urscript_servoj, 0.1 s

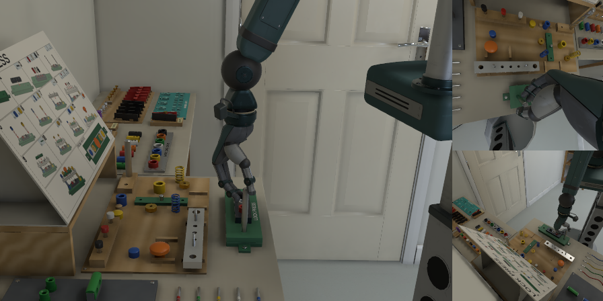R joints -81 49 106 25 52, 98 456 106, -53 -29 -80, 70 39 -60, 22, tips 15 28 125, 23 65 126, 6 65 126. Torso joints 770. Base. Camera -768 759 558, 89 -27 -37, -28 -96 3
servoj([-1.4084, 0.8473, 1.8543, 0.4370, 0.9039])
rq_move(196)
set_thumb([0.015, 0.028, 0.125])
set_index([0.023, 0.065, 0.126])
set_middle([0.006, 0.065, 0.126])
set_torso([0.770])
set_base([0.000, 0.000, 0.0000])

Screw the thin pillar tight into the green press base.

servoj([-1.4294, 0.8736, 1.7915, 0.4754, 0.4281])
set_index([0.023, 0.066, 0.126])
set_base([0.000, 0.000, -0.0004])
